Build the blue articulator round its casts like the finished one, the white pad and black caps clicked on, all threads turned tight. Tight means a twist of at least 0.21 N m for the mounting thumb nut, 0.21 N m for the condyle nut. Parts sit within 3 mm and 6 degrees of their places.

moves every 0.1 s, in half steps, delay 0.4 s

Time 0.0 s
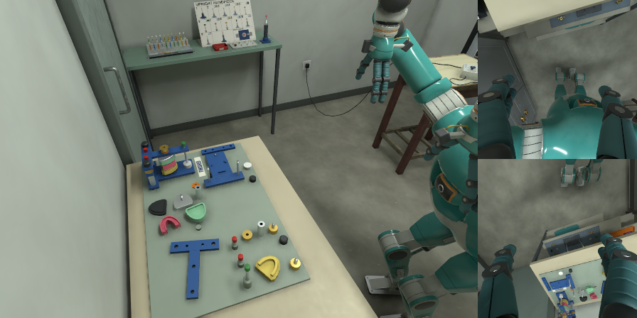C541 R596597439500600500503500400126t500425646i512574647m488574647e628574497 L610605352500600499498501600126t500575645i512426647m488426647e625575284

hold
R500496500 L500496500e491504501
R503484500e494492499 L503484500e478506504
R503468500e497476500 L503468500e471498508
R502454499500500503500e503460498 L502454499e473488510
R503442500e514446495 L502444499500500503500e476480515
R503446500e514446495 L503446500e487472512
R503450500e511450495 L501452502e499462508
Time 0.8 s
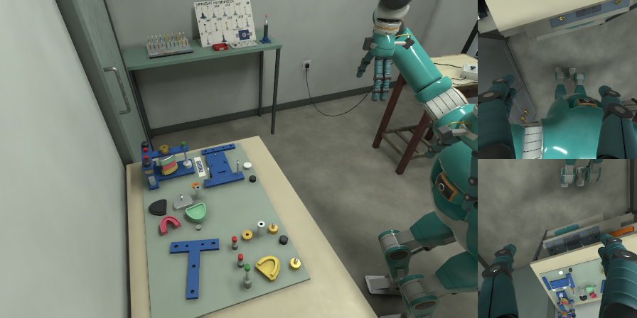C541 R596595439500600500503500400126t500425646i512574647m488574647e627573497 L610603352500600499498501600126t500575645i512426647m488426647e623576284

R500456500e508454497 L500456500e507458503
R500458500e506456498 L502458499e510456500
R502458499e506458498 L502458499e510456500
R502456499e506456498 L501458502e511456502
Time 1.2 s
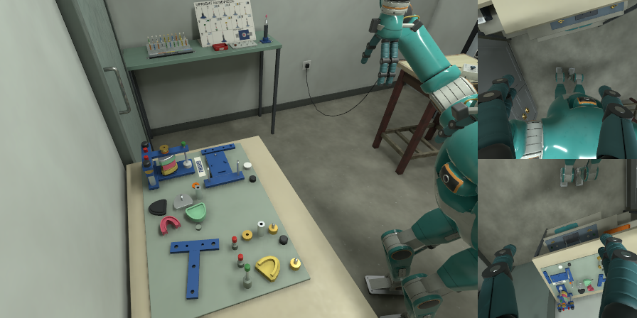C541 R596583439499600500503500400126t500425646i512574647m488574647e629563496 L611591352499600500498500600126t500575645i512426647m488426647e619571287

R500458500e508456497 L500458500e511456502
R498462501e506460498 L497462500e513460501
R496472501e500470500 L497472500e513464498
R493490500500500497500e496484501 L494488499500500497500e510476497
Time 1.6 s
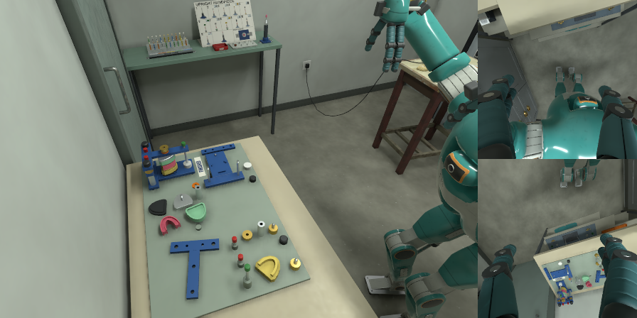C541 R597573439499600500503500400126t500425646i512574647m488574647e631553495 L611581352499600499498501600126t500575645i512426647m488426647e621562287

R493506500 L493504500
hold
hold
hold
